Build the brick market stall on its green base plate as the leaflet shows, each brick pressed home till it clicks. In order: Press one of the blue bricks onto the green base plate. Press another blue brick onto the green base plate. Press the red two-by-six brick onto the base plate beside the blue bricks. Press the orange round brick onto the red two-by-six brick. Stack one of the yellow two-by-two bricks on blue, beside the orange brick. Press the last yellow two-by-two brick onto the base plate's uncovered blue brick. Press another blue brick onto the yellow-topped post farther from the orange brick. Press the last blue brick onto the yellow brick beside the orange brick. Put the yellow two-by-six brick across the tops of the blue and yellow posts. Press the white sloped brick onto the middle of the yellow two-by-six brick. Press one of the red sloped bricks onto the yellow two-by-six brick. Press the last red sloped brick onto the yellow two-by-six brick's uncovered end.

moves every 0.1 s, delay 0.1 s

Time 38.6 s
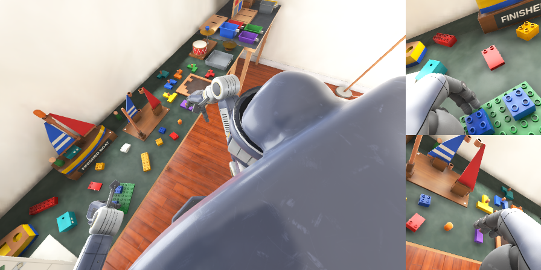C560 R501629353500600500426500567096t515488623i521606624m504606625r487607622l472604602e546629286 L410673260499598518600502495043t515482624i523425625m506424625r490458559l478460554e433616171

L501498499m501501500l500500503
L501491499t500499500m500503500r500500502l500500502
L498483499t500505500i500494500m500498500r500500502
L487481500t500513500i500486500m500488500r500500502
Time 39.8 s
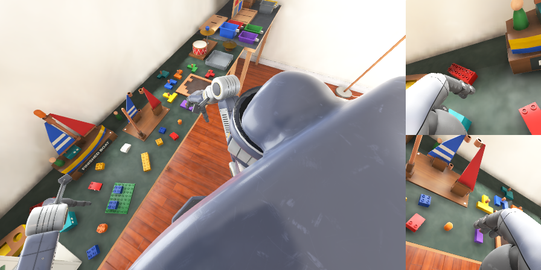C560 R501629353500600500426500567096t515488623i521606624m504606625r487607622l472604602e545629285 L376659261499599517600501496096t515512623i524398625m507394625r490460566l479461560e423611174

L451496499495484500500e474489530
L452498500494480500500e473486537
L453499500493478499500e473483542
L455501499493479498500
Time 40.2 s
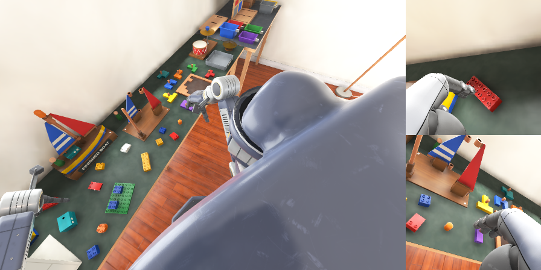C560 R502629353500600500426500567096t515488623i521606624m504606625r487607622l472604602e545629285 L354658261498600509598500521096t515512623i524398626m507394625r490460566l479461560e412606185

L458503498494482498500
L465504498496487499500
L473506497498491500500
L485511497499495500500
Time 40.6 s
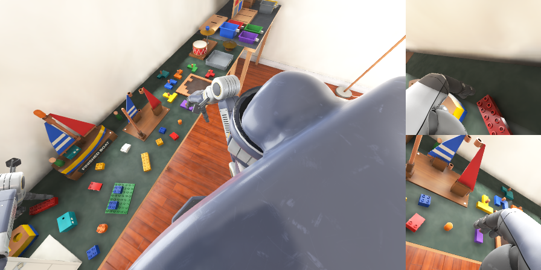C560 R502629353500600500426500567096t515488623i521606624m504606625r487607622l472604602e546629285 L337660260500600501590500544096t515512623i524398626m507394625r490460566l479461560e403598203

L496513498
L501508499
L501502499
hold
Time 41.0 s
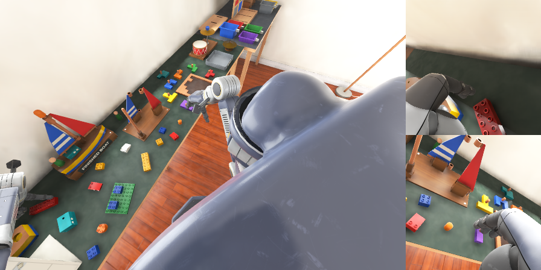C560 R502629353500600500426500567096t515488623i521606624m504606625r487607622l472604602e546629285 L334664260500600500589500546096t515512623i524398626m507394625r490460566l479461560e403597208

hold
L501507499
L500516499
L500519499
L501518499
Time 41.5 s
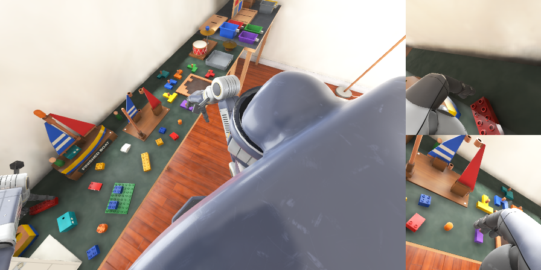C560 R502629353500600500426500567096t515488623i521606624m504606625r487607622l472604602e546629285 L334668259500600500589500546096t515512623i524398626m507394625r490460566l479461560e404598210

L501513499
L500507499t500496501i500502500m500504500
Lt500489501i500508500m500512500
L501500499t500489503i500504501m500507501r500500499l500500499
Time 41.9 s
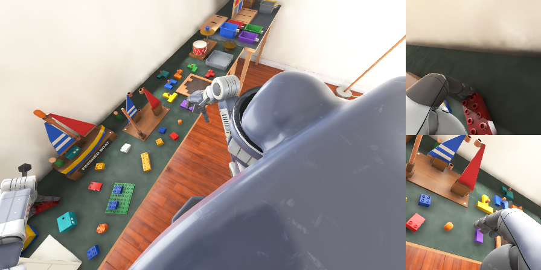C560 R502629353500600500426500567096t515488623i521606624m504606625r487607622l472604602e546629285 L334674259500600500589500546096t515512623i523399626m507395625r490460566l479461560e405599212

Lt501473504i499512502m500511501r500500497l501499498
Lt501456502i499520503m499517500l501500497
Lt502454500i499523502m499520499r500500497l501499497
L500499499t502453500i499525501m499521498r500500497
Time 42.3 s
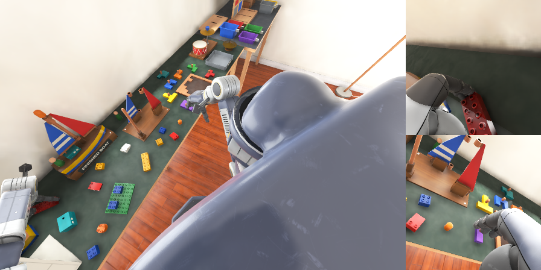C560 R502629353500600500426500567096t515488623i521606624m504606625r487607622l472604602e545629285 L334674259500600500589500546092t515507624i524401626m507401626r490460564l479461558e405599213

L500491499r500500497l501500498
L501482499500501501500r500500497l500500498e495496490
L506475498500509501500r500500497l500500498e494498476
L512472496500517500500
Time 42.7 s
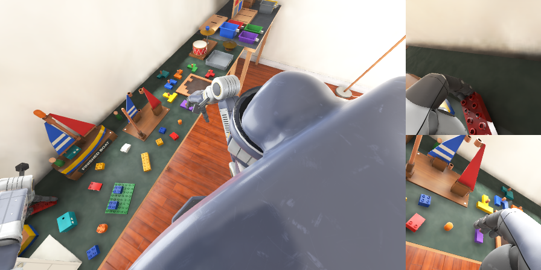C560 R502629353500600500426500567096t515488623i521606624m504606625r487607622l472604602e546629285 L334670259500600500589500546090t515507625i524402626m506402626r490460561l479461555e404598210

L516473493500523500500m500520499r500499498l500499498
L518477493500526500500
L520481493500525500500e507502462
L519483493500520500500t501453500r499499498l500499498
